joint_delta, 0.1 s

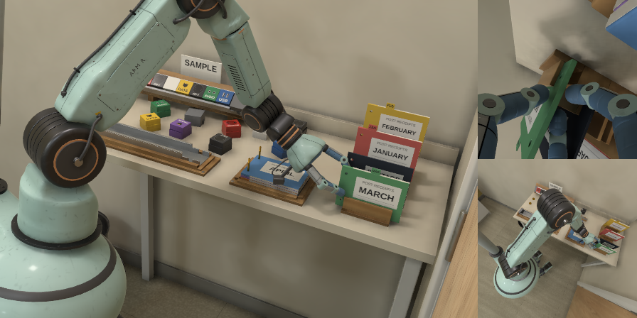R joints 10 29 113 -99 46 58, 487 -277 54, 29 -79 -54, 94 34 0, 20, tips 0 -18 147, 15 9 146, -15 10 146. Torso joints 190. Base. Camera -449 -803 698, 64 59 -49, 70 -71 7

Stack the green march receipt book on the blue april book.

R500499501500500500491t500505500i496498500m504497500 B500500500
